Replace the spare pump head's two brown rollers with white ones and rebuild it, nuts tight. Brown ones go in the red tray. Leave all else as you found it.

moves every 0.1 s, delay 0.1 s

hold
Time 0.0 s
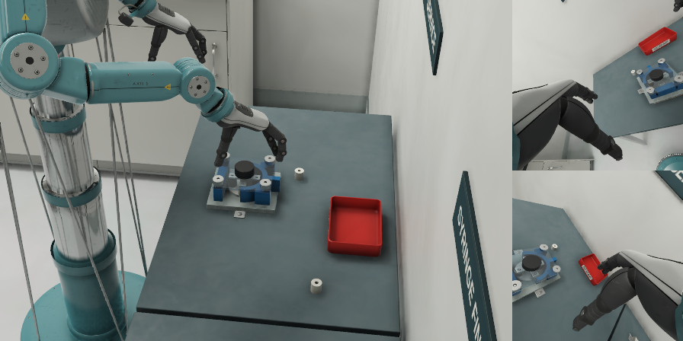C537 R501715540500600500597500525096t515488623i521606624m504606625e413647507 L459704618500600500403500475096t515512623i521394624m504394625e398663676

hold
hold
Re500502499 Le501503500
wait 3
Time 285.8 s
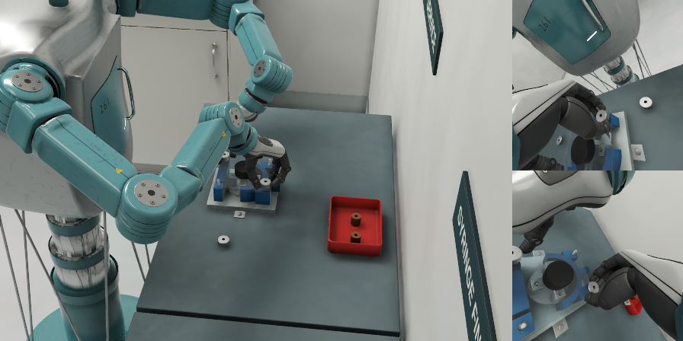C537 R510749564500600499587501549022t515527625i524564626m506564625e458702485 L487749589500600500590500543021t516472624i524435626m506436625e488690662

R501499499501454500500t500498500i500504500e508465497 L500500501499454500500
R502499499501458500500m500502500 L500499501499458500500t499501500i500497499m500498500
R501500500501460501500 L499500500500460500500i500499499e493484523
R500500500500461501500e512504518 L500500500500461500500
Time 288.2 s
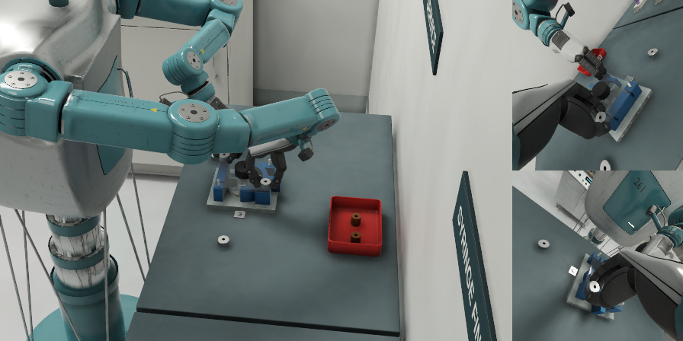C537 R510749564500600499408501539020t515529624i524564626m506564626e475690526 L487749589500600500411500546020t516473625i524438626m506438626e482700671

R501500499500552500500t502517495i498489497m500492497 L499501500500552500500t500483496i499507498m500504498
R500499499501551500500 L500500501500550500500t500484495i499507498m500506497e497467521
R500499500501546500500e482502452 L501500500499545501500t500484495i499508497m500507497
R501499500501542500500 L501500500500541501500
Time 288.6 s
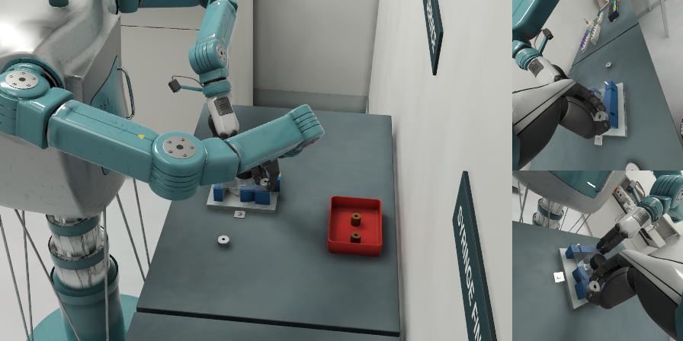C537 R510749564500600499455501589017t515531624i524563626m507563625e471693503 L486749589500600501462499593017t517470624i524438625m506438625e480689683

R501499500501539499500 L502499500500539500500i498508498
R500499500501538499500e485491471 L502500500500538500500t499485495
R500499500501538500500 L502499499499537500500e505510488
R501499500501538500500 L501499499500538501500e504525486
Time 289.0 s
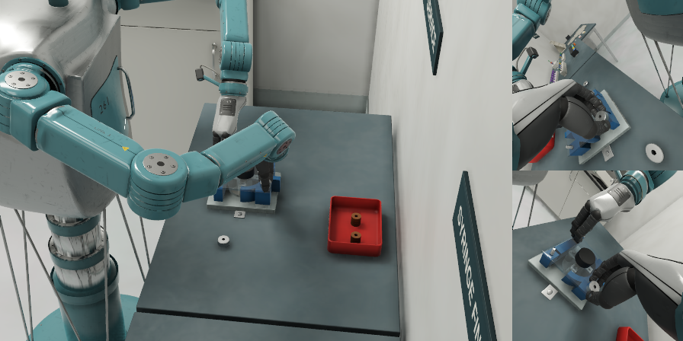C537 R510749564501600499511501599017t515531624i524563626m507563625e464691488 L487749589501600501518499598017t517470624i524438626m506438625e482680681

R500499500501538500500e492493487 L501499499500539501500
R500500500501539500500e491513492 L501499499500540500500
R500500501501543500500e490536500 L501500499500544500500
R501499500500548500500e493543509 L501499499501548500500
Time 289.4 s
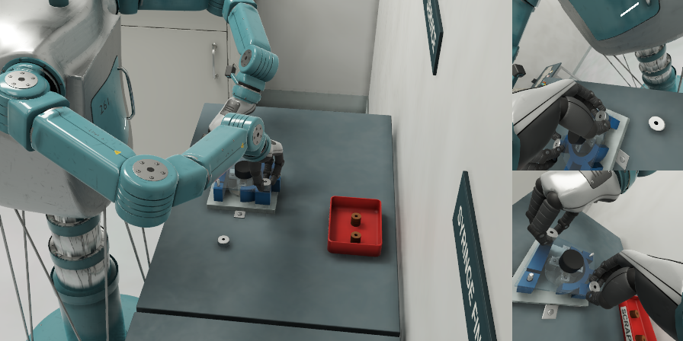C537 R510749564500600499562500578017t514531624i524562626m507563625e460690483 L487749589500600500568500573017t517470624i524438626m506438625e485688673

R501499500501547500500 L501499499501546500500t497486496i499510497
R501499500501541500500 L501499499500540500500
R501499500500526500500t504516495 L501499499500526500500
R501499500499511500500
